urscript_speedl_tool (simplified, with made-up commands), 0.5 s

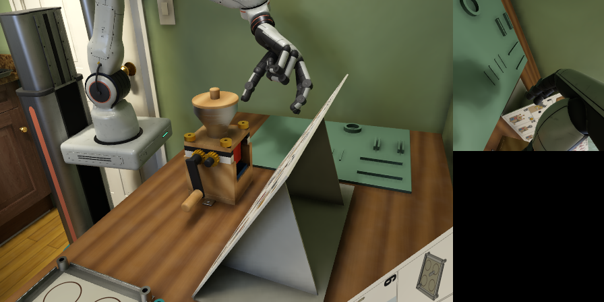R 99 303 865, -37 79 -49, 84 6 -53, 123, tips 22 -6 177, 33 138 178, 9 138 178, -14 57 94, -31 55 85. Base. Camera 463, -3 46 89, 100 6 0

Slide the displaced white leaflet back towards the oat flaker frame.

speedl(in_tool([-0.082, -0.108, -0.080, -0.11, 0.66, -0.12]), a=5)
rq_move(27)
set_thumb([0.000, 0.000, 0.000])
set_index([0.000, 0.000, 0.000])
set_middle([0.000, 0.000, 0.000])
set_ring([0.000, 0.000, 0.000])
set_little([0.000, 0.000, 0.000])
set_base([0.000, 0.000, 0.000])
